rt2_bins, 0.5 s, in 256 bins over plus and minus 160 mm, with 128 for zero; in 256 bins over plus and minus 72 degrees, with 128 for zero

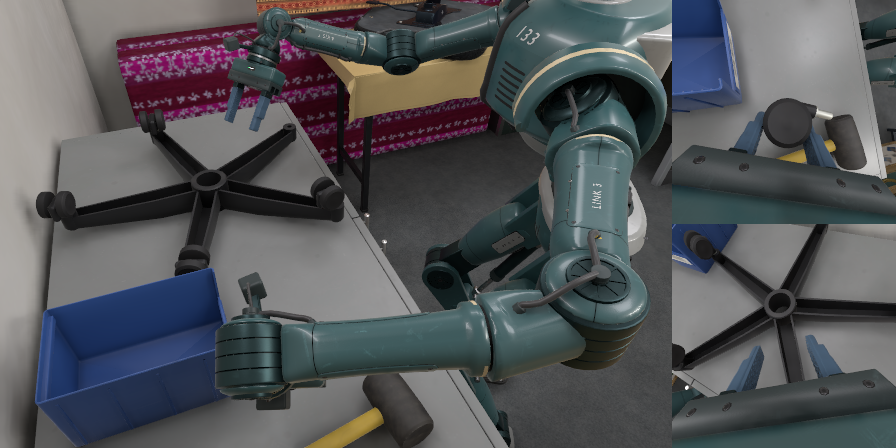R 639 -8 924, 23 58 -78, 93 -38 -1, 59. L 389 527 882, 3 -47 -88, -98 -20 7, 50. Base. Camera 259 850 1436, 15 -74 -66, -98 -20 0

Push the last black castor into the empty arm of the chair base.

0 128 128 128 128 128 128 117 107 66 141 115 122 56 163 128 128 128
